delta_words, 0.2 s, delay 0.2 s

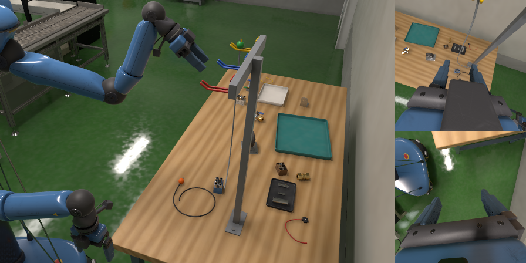R -295 951 667, 3 100 2, 94 -2 -34, 94. L 29 506 1097, 71 69 -10, -18 5 -98, 50. Base. Camera 1087, 1 59 81, 100 -2 0

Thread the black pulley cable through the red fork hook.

R right 0 L left 18 down 94 near 1 tipnear 3 ccw 12 tipleft 5 B500500500
